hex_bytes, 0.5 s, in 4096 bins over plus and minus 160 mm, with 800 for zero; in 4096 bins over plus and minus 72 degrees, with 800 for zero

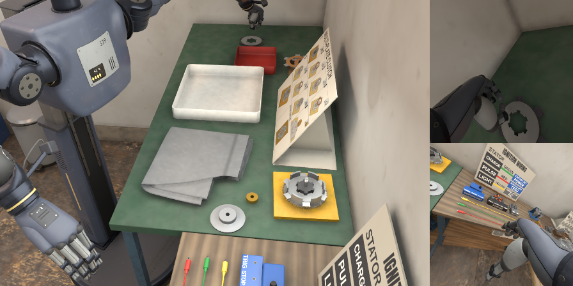R -299 653 443, 0 100 0, 87 0 -49, 96, tips 15 -12 123, 21 106 124, 4 106 125, -13 107 122, -28 104 102. L 164 807 1744, 0 100 0, -59 0 -81, 0, tips 18 -34 106, 19 -55 108, 6 -44 74, -10 -40 66, -21 -39 60. Camera 1705, -2 65 76, 100 4 0

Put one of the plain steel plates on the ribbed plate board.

8008008008008008000008008008008008008008008008008008008008008008008137FD8727FF7FF87DB317E48A78107EE7417F3800800800800800800800800800
